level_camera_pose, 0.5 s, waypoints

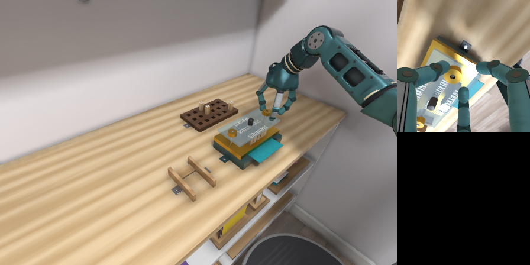R 252 359 563, -1 100 0, 68 1 -73, 47, tips 0 -33 153, 27 15 152, -27 16 152. Base. Camera 1261, 2 63 78, 100 -2 0
R563590391499600500568501427047t500500500i500500500m500500500 B500500500

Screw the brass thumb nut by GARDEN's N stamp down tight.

R568588378500600500568500427045t500504499
